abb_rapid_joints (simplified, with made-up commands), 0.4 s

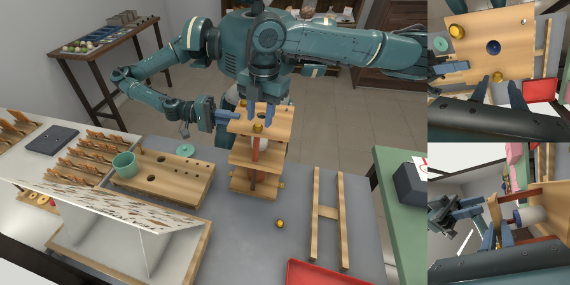R joints 63 54 -80 125 -17 20 -2, 354 13 1018, 1 100 0, 0 0 -100, 12. L joints 109 30 -84 105 -70 101 -124, 395 87 1064, 0 0 -100, 37 93 0, 41. Torso joints 340. Base. Camera 851 144 1418, -66 -28 -69, -32 94 -7
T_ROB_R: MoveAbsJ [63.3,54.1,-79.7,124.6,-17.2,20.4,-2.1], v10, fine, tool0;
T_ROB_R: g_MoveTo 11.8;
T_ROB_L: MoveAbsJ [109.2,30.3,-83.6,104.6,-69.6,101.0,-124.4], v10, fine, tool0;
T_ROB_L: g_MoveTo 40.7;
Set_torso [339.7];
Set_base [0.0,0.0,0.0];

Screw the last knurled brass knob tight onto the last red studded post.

T_ROB_R: MoveAbsJ [63.2,54.2,-79.7,124.6,-17.2,20.4,-2.2], v10, fine, tool0;
T_ROB_R: g_MoveTo 0.3;
T_ROB_L: MoveAbsJ [112.8,33.8,-89.9,101.4,-68.5,98.4,-93.9], v100, fine, tool0;
Set_base [-0.1,0.0,0.0];
